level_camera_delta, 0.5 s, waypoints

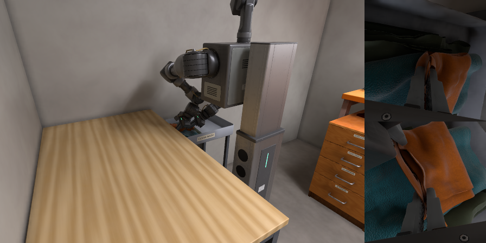R 52 604 1334, -69 69 24, -14 -45 88, 6. L -33 599 1290, -45 81 38, -28 -53 80, 5. Base. Camera 1320, 0 39 92, 100 0 0

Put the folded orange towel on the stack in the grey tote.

R500498501499500500517 L500499500498499500518 B500500500
